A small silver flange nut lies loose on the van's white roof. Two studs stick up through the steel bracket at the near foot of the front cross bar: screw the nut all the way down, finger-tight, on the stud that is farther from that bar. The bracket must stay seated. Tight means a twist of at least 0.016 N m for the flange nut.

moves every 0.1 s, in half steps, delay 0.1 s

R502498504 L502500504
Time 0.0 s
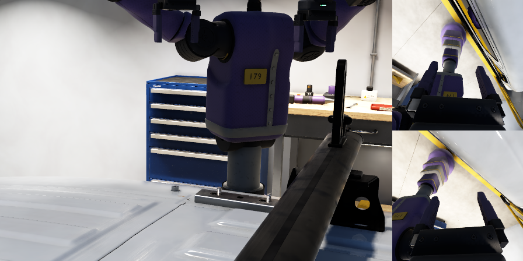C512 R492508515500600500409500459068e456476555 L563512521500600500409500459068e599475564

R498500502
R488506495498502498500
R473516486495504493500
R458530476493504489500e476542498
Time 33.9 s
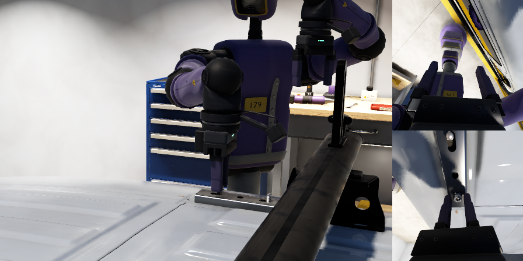C512 R513567461500600500478500403021e496530515 L563529521500600500409500459068e600506555

R501498508500392500500
R499498508498392500500
R501498508498390500500
R499498508500392500500
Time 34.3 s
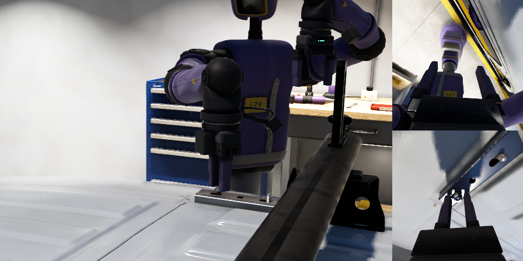C512 R513567461500600501548500412021e495529515 L563529521500600500409500459068e600506555

R499498508500404500500
R501498508498422500479
R501500508498456500500
R501500508500488500500
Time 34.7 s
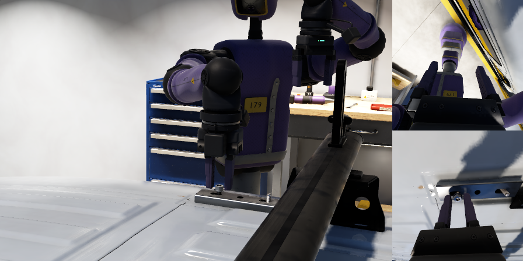C512 R513567461500600500597500475021e495529515 L563529521500600500409500459068e600506555

R501498508500506500500
R501498508500516500500
R501498508500542500500
R501500508500570500500
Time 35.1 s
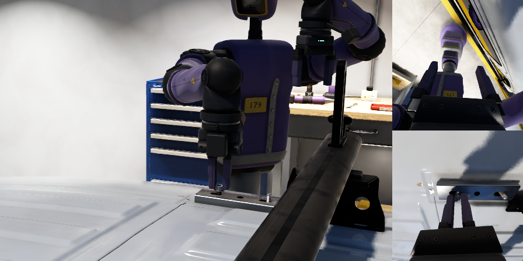C512 R513567461500600500597500476012e495529515 L563529521500600500409500459068e600506555

R499500508500590500500
R499500508500602500500
R499500508500608500500
R499500508500610500500
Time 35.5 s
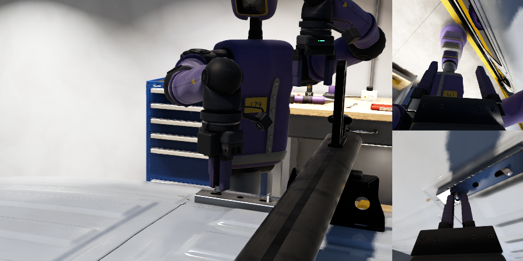C512 R513567461500600500571500429012e495529515 L563529521500600500409500459068e600506555

R499500508500610500500
R499500508500610500500
R499500508500610500500e510494499
R499500508500610500500
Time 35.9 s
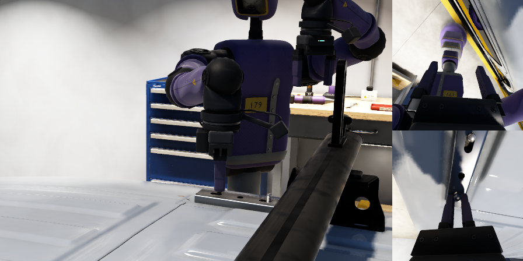C512 R513567461500600500495500400012e496530515 L563529521500600500409500459068e600506555

R499500508500610500500
R501500508500610500500
R501500508500608498500
R501500508500608498500
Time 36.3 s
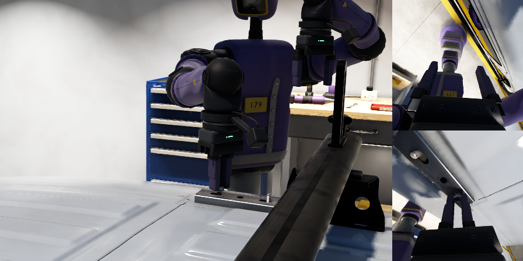C512 R513567461499600500416500445012e497530515 L563529521500600500409500459068e600506555

R501500510500610500500
R501500510498610500500
R501500510500610500500
R501498510500608500500
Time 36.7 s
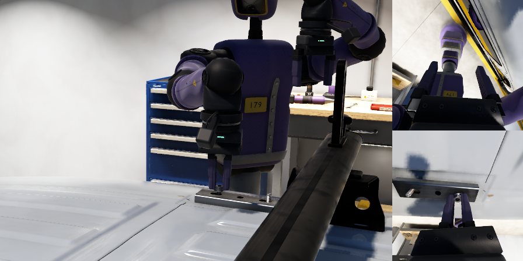C512 R513567461500600500401500515012e497531515 L563529521500600500409500459068e600506555

R501498508498608500500
R501498508498610498500
R501498508500610498500e508494501
R501498508500608500500e508494501
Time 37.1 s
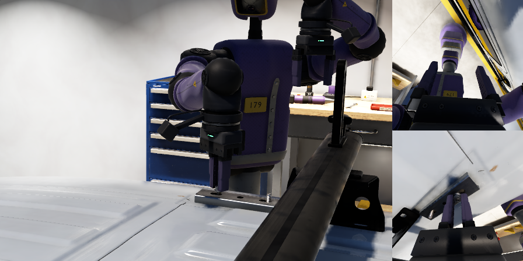C512 R513567461500600500454500589012e498532515 L563529521500600500409500459068e600506555

R501498508498608500500e508500499
R501498508498608500500e510500499
R501498508500596500500e514496499
R501498508500578500500e510496501
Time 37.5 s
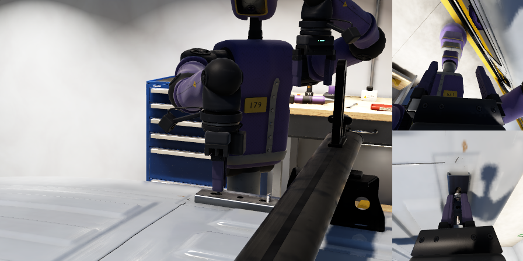C512 R513568461500600500534500594012e498533515 L563529521500600500409500459068e600506555

R501498508498544500500
R501498508498514500500
R501498508500502500500
hold
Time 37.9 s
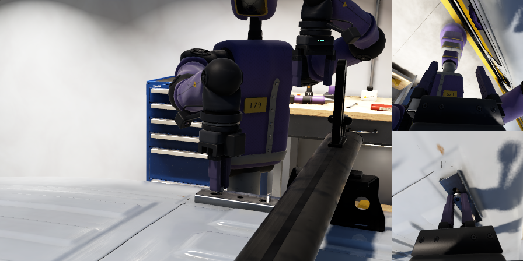C512 R513568461500600500565500576012e498533515 L563529521500600500409500459068e600506555

hold
R501498508500498500510
R501498508500498500509
R501498508498494500500
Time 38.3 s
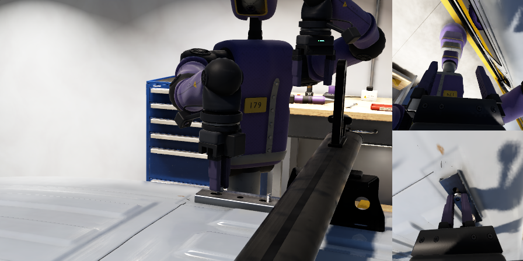C512 R513568461500600500565500576012e498533515 L563529521500600500409500459068e600506555

R501498508500486500500
R499500508500460500500
R499498508500430500500
R501498508500408500500
